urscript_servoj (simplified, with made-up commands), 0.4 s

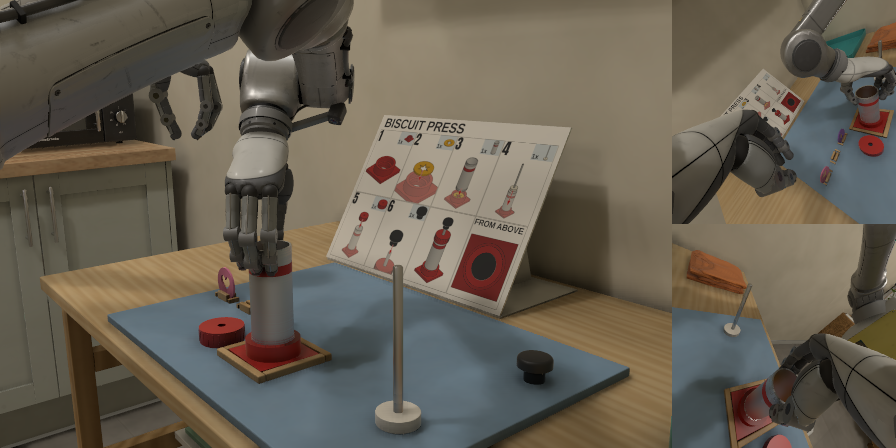R joints 114 22 -110 66 -46 107 7, 545 6 143, 0 0 -100, -69 -72 0, 44, tips 14 21 134, 25 81 135, 7 82 135, -11 75 132. L joints 78 88 -48 127 96 -70 33, 562 276 275, 0 0 -100, -87 50 0, 14, tips 16 -35 134, 25 -66 135, 7 -66 135, -11 -66 131. Torso joints 578. Camera 159 -695 365, 55 80 -23, 82 -57 -2
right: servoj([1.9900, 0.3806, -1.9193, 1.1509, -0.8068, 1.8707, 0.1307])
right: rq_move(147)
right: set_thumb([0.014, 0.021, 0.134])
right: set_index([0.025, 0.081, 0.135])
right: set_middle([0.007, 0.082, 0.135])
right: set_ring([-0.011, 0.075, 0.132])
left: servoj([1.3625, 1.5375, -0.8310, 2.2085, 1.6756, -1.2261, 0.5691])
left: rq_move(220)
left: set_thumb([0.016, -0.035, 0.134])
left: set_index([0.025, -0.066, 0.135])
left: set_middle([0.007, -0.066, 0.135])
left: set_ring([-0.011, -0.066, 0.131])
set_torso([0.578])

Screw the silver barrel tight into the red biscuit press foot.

right: servoj([1.9054, 0.5286, -1.9355, 1.1982, -0.4585, 1.6320, 0.8304])
right: rq_move(184)
right: set_thumb([0.014, 0.048, 0.127])
right: set_index([0.024, 0.063, 0.131])
right: set_middle([0.007, 0.071, 0.133])
left: servoj([1.3633, 1.5391, -0.8297, 2.2076, 1.6786, -1.2267, 0.5674])
left: rq_move(219)
left: set_middle([0.007, -0.065, 0.135])
left: set_ring([-0.011, -0.067, 0.131])
